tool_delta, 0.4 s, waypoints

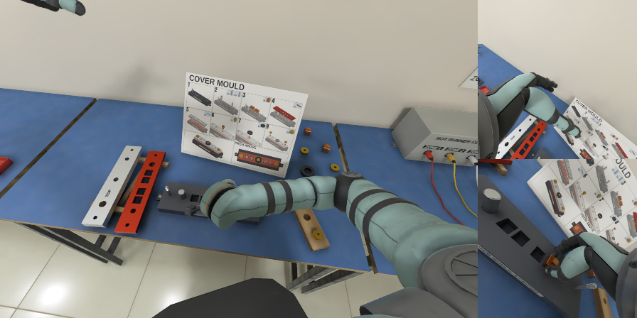R -19 539 281, 0 100 2, 12 -2 99, 17, tips 13 23 104, 20 53 105, 7 53 105. L -207 69 289, 61 52 60, 73 -7 -68, 81, tips 13 10 103, 18 -89 104, 3 -89 105. Base. Head -16 45. Camera 580, 2 77 63, 100 -3 0

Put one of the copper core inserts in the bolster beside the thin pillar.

R501500501500500500506t500498500i500503500m499503500 L500500500500500500500 B500500500
